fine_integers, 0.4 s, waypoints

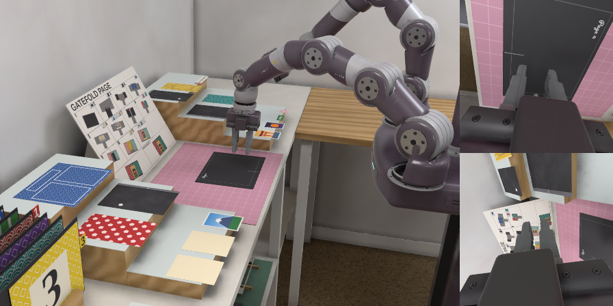R 551 -279 235, 82 -2 -57, -57 2 -82, 14. L 536 -72 74, 4 0 -100, 100 0 4, 30. Base. Camera 255 1345 713, 20 -89 -41, -97 -23 2
55075,-27876,23522,-16174,16647,-8626,1392,53632,-7189,7404,22062,21972,481,3045,0,0,0

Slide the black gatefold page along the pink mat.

59009,-28392,22827,-15710,16216,-9097,1392,54081,-6990,3716,22085,22217,39,3044,5,-6,-1
